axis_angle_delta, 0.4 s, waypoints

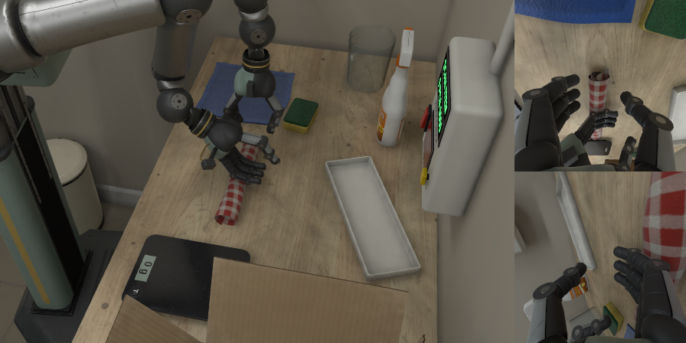R 542 -126 67, 81 -14 -57, -56 10 -82, 41, tips 0 -30 145, 23 28 147, 0 28 147, -23 29 147. L 510 -5 78, -2 -15 -99, 98 -18 0, 61, tips 0 40 145, 23 -39 147, 0 -39 146, -23 -39 146. Base. Camera 584 -1013 966, -5 69 -72, 100 7 0

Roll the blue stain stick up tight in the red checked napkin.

right position: 0.7 -0.4 -0.6; rotation: -0.17 -0.96 -0.23 1.4; gripper: 4.8; thumb: 0.0 0.0 0.0; index: 0.0 0.7 0.0; middle: 0.0 0.6 0.0; ring: 0.0 0.6 0.1
left position: 0.2 -0.4 -0.2; rotation: 0.20 -0.97 -0.14 0.1; gripper: 6.2; thumb: 0.0 0.0 0.0; index: 0.0 0.0 0.0; middle: 0.0 0.0 0.0; ring: 0.0 0.0 0.0
base: 0.0 0.0 0.0
